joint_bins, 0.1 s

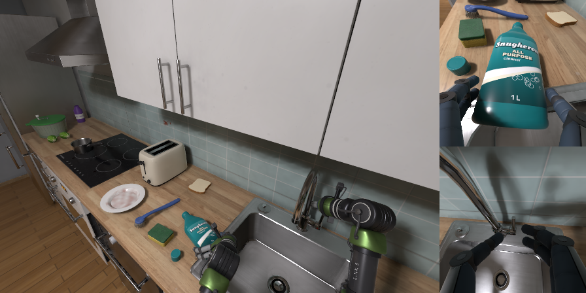R joints 31 21 119 -143 92 -85, 613 -468 1117, 58 -40 -71, -57 -82 -1, 30, tips 0 -24 146, 12 23 146, -12 23 146. L joints -36 18 91 -21 -53 144, 653 -37 950, 62 40 -67, 54 -84 -1, 110, tips 0 64 145, 12 -63 147, -12 -63 146. Torso joints 633. Camera 125 -13 1667, 88 -10 -47, -12 -99 0

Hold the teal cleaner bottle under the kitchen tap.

128 128 128 128 128 128 61 128 128 128 128 128 128 128 128 128 128 128 127 128 128 128 224 128 128 128 128 128 128 128 128 128 128
